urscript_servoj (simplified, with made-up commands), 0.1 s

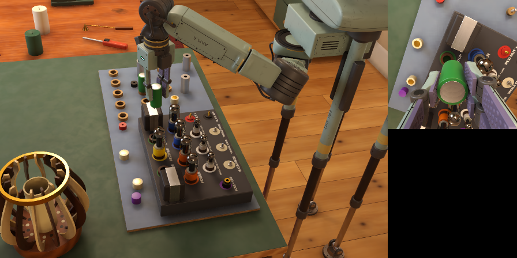R joints -65 113 68 87 66 112 34, 692 134 221, 0 0 -100, -91 -42 0, 31. Torso joints 550. Base. Camera 881 1125 952, -22 -73 -65, -97 24 6
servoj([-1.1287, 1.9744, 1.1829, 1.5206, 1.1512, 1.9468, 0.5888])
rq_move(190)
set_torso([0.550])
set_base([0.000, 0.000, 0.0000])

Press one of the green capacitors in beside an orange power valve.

servoj([-1.1744, 1.9841, 1.1918, 1.4096, 1.1889, 1.9823, 0.7465])
rq_move(255)
set_base([0.000, 0.000, 0.0001])
